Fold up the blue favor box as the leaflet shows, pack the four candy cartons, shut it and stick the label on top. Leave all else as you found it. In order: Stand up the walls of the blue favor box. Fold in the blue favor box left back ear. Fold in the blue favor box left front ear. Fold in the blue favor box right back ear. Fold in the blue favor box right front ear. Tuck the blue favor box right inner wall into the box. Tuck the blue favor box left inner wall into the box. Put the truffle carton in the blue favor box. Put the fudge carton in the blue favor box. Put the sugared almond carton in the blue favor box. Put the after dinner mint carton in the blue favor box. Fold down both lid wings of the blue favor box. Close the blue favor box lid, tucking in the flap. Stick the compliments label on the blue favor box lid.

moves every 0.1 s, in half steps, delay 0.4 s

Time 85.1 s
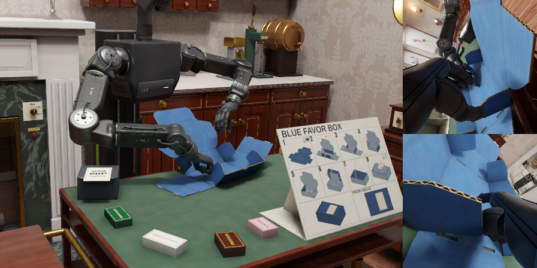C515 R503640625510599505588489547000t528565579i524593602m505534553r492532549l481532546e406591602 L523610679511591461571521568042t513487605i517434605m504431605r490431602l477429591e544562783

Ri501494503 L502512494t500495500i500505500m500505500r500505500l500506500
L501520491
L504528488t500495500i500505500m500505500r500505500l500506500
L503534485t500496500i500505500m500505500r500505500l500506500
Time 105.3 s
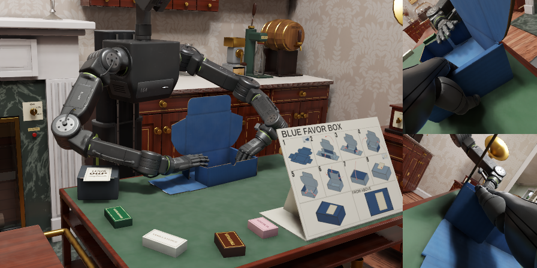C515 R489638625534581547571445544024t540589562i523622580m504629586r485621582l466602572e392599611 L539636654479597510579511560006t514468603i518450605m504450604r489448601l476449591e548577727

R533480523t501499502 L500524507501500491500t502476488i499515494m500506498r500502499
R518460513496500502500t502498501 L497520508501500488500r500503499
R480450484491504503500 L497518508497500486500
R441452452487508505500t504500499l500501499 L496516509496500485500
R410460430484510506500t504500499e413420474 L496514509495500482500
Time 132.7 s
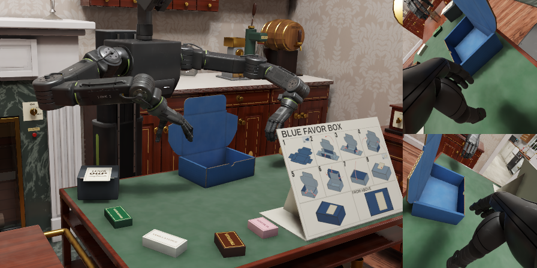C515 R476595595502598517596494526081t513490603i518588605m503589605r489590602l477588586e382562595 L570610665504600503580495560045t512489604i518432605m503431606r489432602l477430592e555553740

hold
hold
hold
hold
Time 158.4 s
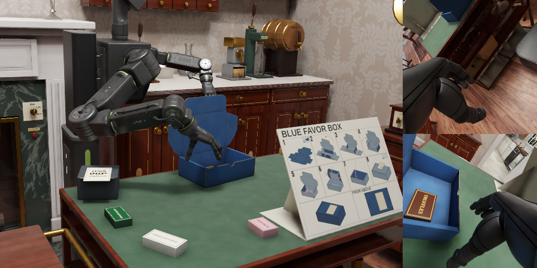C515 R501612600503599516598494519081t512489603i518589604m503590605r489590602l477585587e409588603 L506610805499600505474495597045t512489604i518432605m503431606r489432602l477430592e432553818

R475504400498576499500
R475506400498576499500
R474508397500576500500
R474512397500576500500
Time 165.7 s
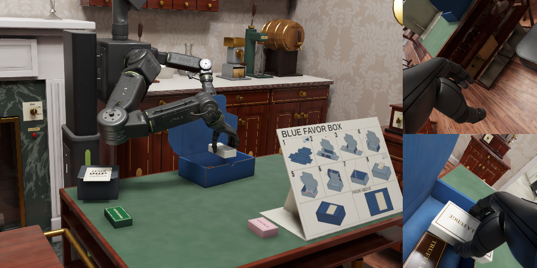C515 R520613632496599514583496556045t513509605i517567605m503567605r490567602l477567591e434587591 L507610804499600505474495597045t512489604i518432605m503431606r489432602l477430592e432553818

R501572503
R499544502
hold
hold
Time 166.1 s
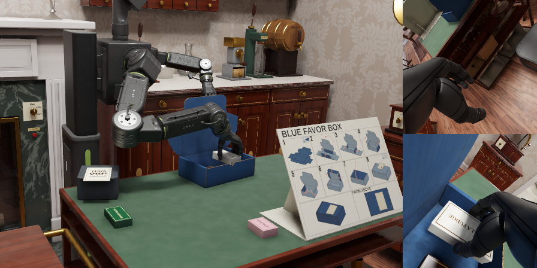C515 R524625642495599514578496562045t513509605i517567605m503567605r490567602l477567591e441589591 L506610804499600505474495597045t512489604i518432605m503431606r489432602l477430592e431553818

Rt499521497i501490499m500496500l499498500
hold
hold
Rt499510499i500495499m500498499r500499500l500499500
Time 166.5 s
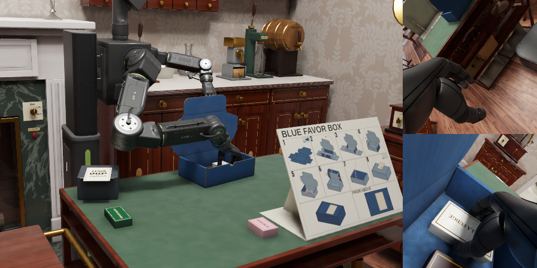C515 R524635643495599514578495562045t513509605i517567605m503567605r490567602l477567591e441592593 L506610804499600505474495597045t512489604i518432605m503431606r489432602l477430592e431553818

Rt500499500i499500500m500500499r500499500l501500500
Ri499501500m500501500r500501500l500501500
R498500499t500499500i500502500m500502500r500502500l500502500
Rt500499500i500502500m500502500r500503500l500503500
Rt500498500i500503500m500503500r500503500l500503500
Rt500493500i500508500m500508500r500508500l500510499
Rt500488500i500512500m500513500r500512500l500513497
Rt500485499i500513500m500516500r500517500l500514495
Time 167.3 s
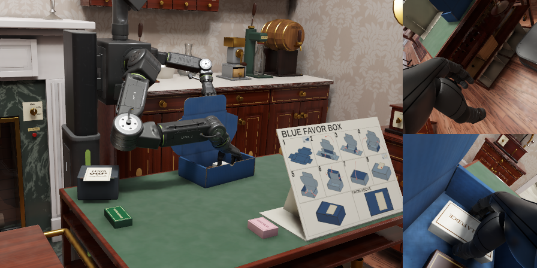C515 R524635643495599514578495562050t513507605i518569605m503569605r490569602l477569591e441592593 L506610804499600505474495597045t512489604i518432605m503431606r489432602l477430592e432553818

Rt500489498i500510499m500513500r500511500l500509496
Ri500506499m501509499r500507499
Ri500505499m501507499r500503499
hold
Rr500501500
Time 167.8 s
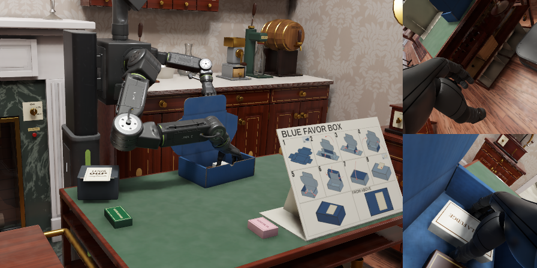C515 R525635643495599514578495562074t513495605i518581606m503582606r490582603l477583588e441592593 L506610804499600505474495597045t512489604i518432605m503431606r489432602l477430592e432553818

Rm500503499
hold
hold
hold
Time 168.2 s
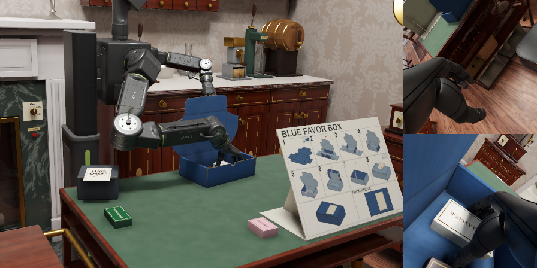C515 R524635642495599514578495562081t513490603i518589604m504589605r490590602l477588586e441592593 L506610804499600505474495597045t512489604i518432605m503431606r489432602l477430592e432553818

hold
Rm499502500
hold
hold
Rm500501500
hold
hold
Rm499500500
hold
hold
Rm500500499
hold
Rm501500500
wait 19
R497484501
R497458501
R498428499
R497404498
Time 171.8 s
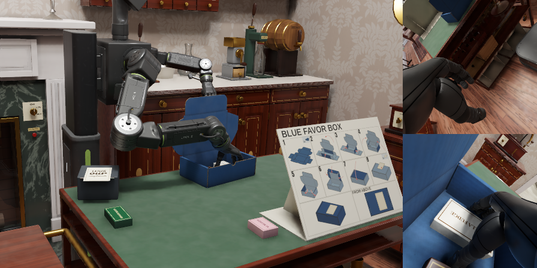C515 R525635643495599514578495562081t513490603i518589604m504590605r490590602l477588586e441592593 L506610804499600505474495597045t512489604i518432605m503431606r489432602l477430592e432553818

R494398481500502500500
R488406455500506500500
R484428418500512500500
R478454388500518500500
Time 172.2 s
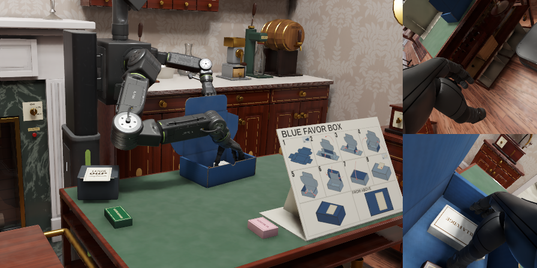C515 R525628642496599514578495562081t513490603i518589604m504590605r490590602l477588586e441591592 L506610804499600505474495597045t512489604i518432605m503431606r489432602l477430592e432553818

R479476366500530500500
R481490355500542500500
R484496350500556500500
R491500348499564502500
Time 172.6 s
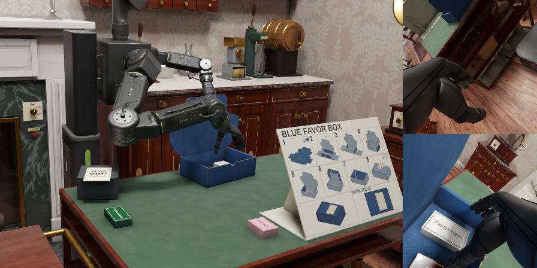C515 R523615635496599514581495559081t513489603i518589604m504590605r490590602l477588586e439587590 L506610805499600505474495597045t512489604i518432605m503431606r489432602l477430592e432553818

R496502348499570502500
R502502350499572502500e477496506
R508506352500574500500
R512510353498574499500
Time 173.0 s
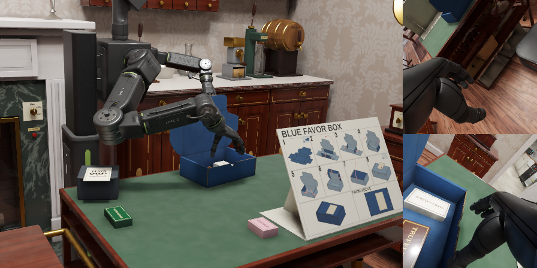C515 R521612613500599515592494540081t513489603i518589604m504590605r490590602l477588586e429587592 L506610804499600505474495597045t512489604i518432605m503431606r489432602l477430592e432553818

R519516353498574499500
R525520355497574501500
R532524356497574501500
R538524358497574501500
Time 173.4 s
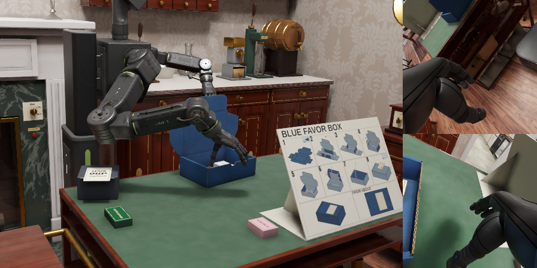C515 R521613590505599515600495503081t513489603i518589604m504590605r490590602l477588586e425587593 L506610804499600505474495597045t512489604i518432605m503431606r489432602l477430592e432553818

R544526360498572499500
R547526362498572499500
R553524364497572501500
R556524366497570501500
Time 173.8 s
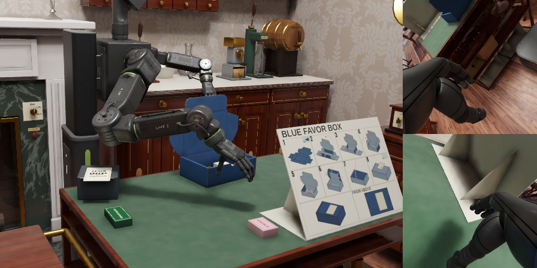C515 R526616568509599512593496464081t513489603i518589604m504590605r490590602l477588586e429588593 L506610804499600505474495597045t512489604i518432605m503431606r489432602l477430592e432553818

R556522378496564499500e610472486
R547518397496556499500
R532512425496540499500
R516504455496524499500
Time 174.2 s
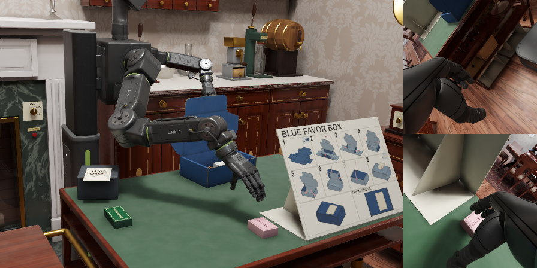C515 R534620546513599509573496432081t513489603i518588604m504590605r490590602l477588586e442588591 L506610804499600505474495597045t512489604i518432605m503431606r489432602l477430592e432553818

hold
hold
hold
hold
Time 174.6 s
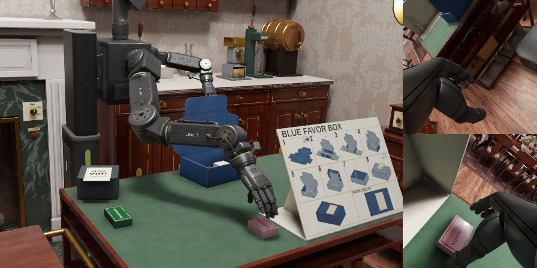C515 R541623530515599504552496414081t513489603i518588604m504590605r490590602l477588586e458584589 L507610804499600505474495597045t512489604i518432605m503431606r489432602l477430592e432553818

hold
hold
hold
hold
hold
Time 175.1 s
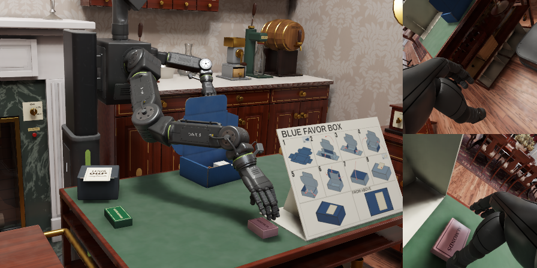C515 R542623529515599502549495413081t513489603i518588604m504590605r490590602l477588586e460583589 L507610804499600505474495597045t512489604i518432605m503431606r489432602l477430592e432553818

hold
R498518499500502500500
R498538499
R498552499
R498554499500502500500
R498548499
R497542501
R499526502
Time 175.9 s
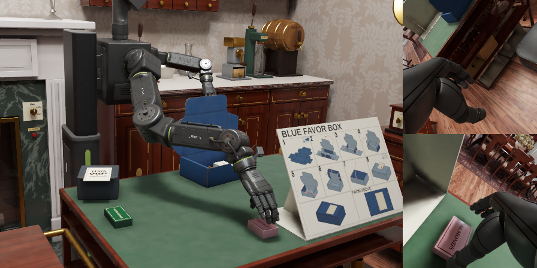C515 R542627528515599502548495413081t513489603i518588604m504590605r490590602l477588586e461583589 L506610804499600505474495597045t512489604i518432605m503431606r489432602l477430592e432553818

hold
hold
R497500501
hold
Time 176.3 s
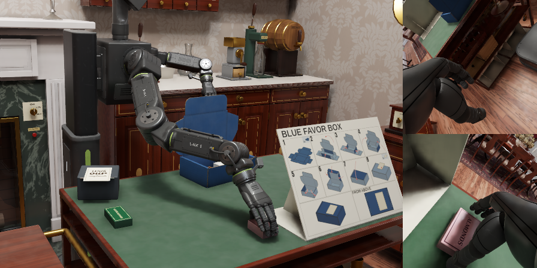C515 R542635528514599502548495412081t513489603i518588604m504590605r490590602l477588586e462586591 L507610804499600505474495597045t512489604i518432605m503431606r489432602l477430592e432553818

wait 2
Rt500511502i500495501m500494500r500495500l500497502
Rt500516502i500489501m500489500r500489500l500493504
Rt500515501i500489500m500488500r500488500l500492504
Rt499500500i500493499m500488500r500488500l500491504
Rt500509501i500500501m499500500r500499500l500498501
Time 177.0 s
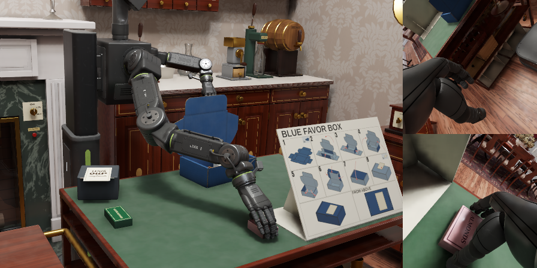C515 R542636528515599502548495412081t513489603i518588604m504590605r490590602l477588586e463586591 L506610804499600505474495597045t512489604i518432605m503431606r489432602l477430592e432553818

Rt501524500i500496502m499500500
Rt502538496i499489502m500498500r500504500
Rt501532497i499484502m501493500r500495500
Rt501531496i499481501m501490500l500499500
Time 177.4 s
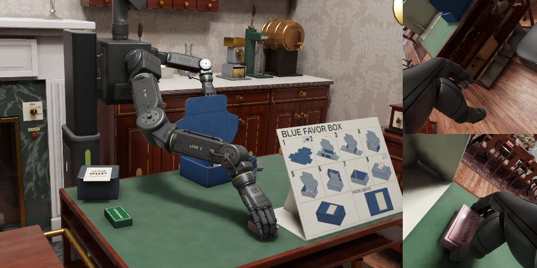C515 R542636528515599502548495412067t513499604i518578605m504579605r490578602l477579590e463586591 L507610804499600505474495597045t512489604i518432605m503431606r489432602l477430592e432553818

Rt501530496r501493501
Ri500482501
Rt501532495i500484501
hold
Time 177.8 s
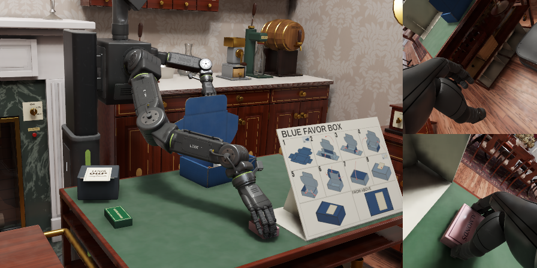C515 R542636528515599502548495412065t513504605i517582606m503582605r489582602l477580590e463586591 L506610804499600505474495597045t512489604i518432605m503431606r489432602l477430592e432553818

hold
R497486501
R497464501
R495440504500498500500
R492418512500494500500
R482416533500482500500
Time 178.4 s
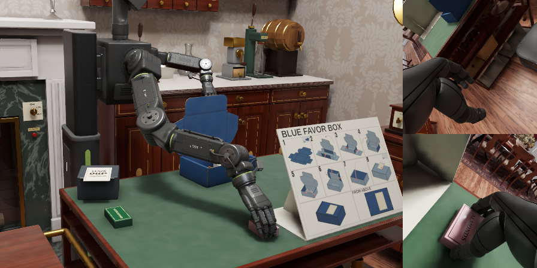C515 R542636528515599502548495412065t513503605i518580606m504580606r490580602l477578590e463586591 L507610804499600505474495597045t512489604i518432605m503431606r489432602l477430592e432553818

R464428565500466500500e421504491
R447446597500450500500e396516499
R435462618500438500500t500532496r500496500e383520507
R433470629501430498500e386518513
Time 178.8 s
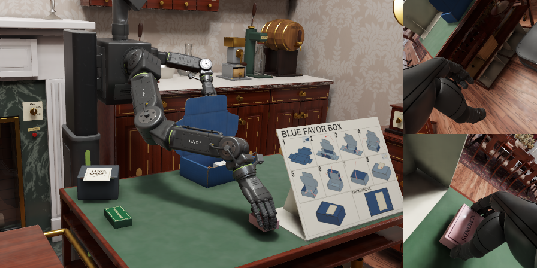C515 R542629529514599502548495413065t513503605i518580606m504580606r490580602l477578590e461585590 L507610804499600505474495597045t512489604i518432605m503431606r489432602l477430592e432553818

R432476633503428499500
R436476634503426499500
R438478635502426501500
R442478633502424501500
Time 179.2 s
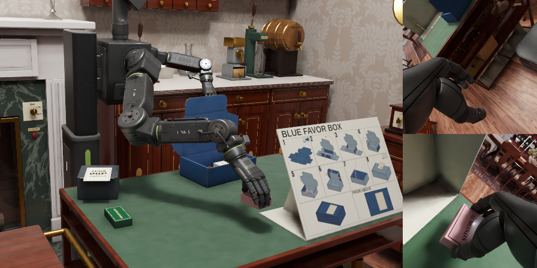C515 R536620541514599505566494425065t513503605i518580606m504580606r490580602l477578590e447586589 L506610804499600505474495597045t512489604i518432605m503431606r489432602l477430592e432553818

R445480632503424499500
R447482629503424499500
R452486629503424499500
R455492627503426502500
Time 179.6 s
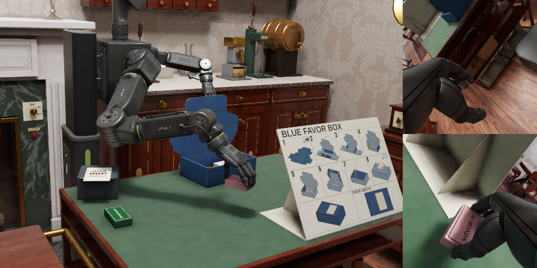C515 R526616562511599509589494455065t513503605i518580606m504580606r489580602l477578590e431588592 L506610804499600505474495597045t512489604i518432605m503431606r489432602l477430592e432553818

R458496627503426502500
R461498626503426502500
R464498629503426499500
R466498633503428499500
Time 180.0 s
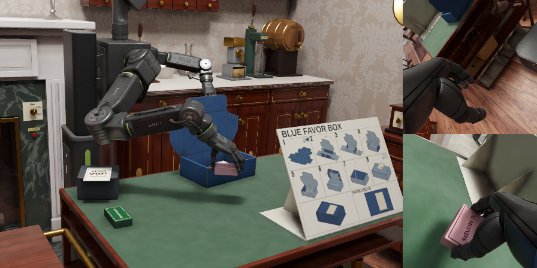C515 R518613582506599512600494494065t512503605i518580606m504580606r489580602l477578590e422588595 L506610804499600505474495597045t512489604i518432605m503431606r489432602l477430592e432553818

R467498638503438499500e506496495
R471510633503450499500
R476534615504466501500
R485558585503478499500
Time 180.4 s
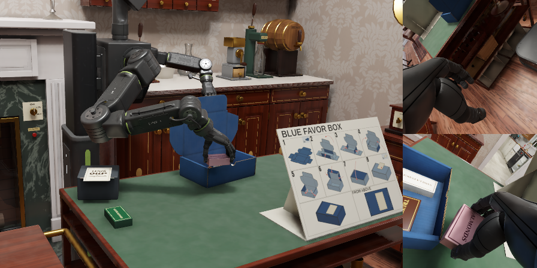C515 R512613602500599514594495533065t512503605i518580606m504580606r489580602l477578590e419587596 L506610804499600505474495597045t512489604i518432605m503431606r489432602l477430592e432553818

R492572550
R497572525
R499560509r501494501
R498544503
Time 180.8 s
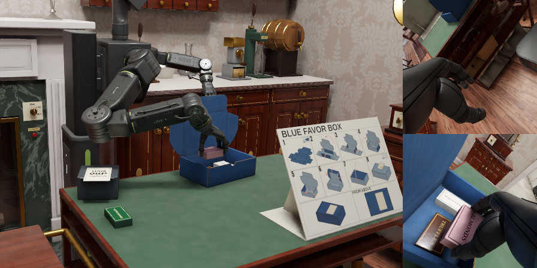C515 R508614622496599513581495559065t512503605i518580606m504580606r489580602l477578590e420587595 L506610805499600505474495597045t512489604i518432605m503431606r489432602l477430592e432553818

R497526501
Rr500496500
hold
hold
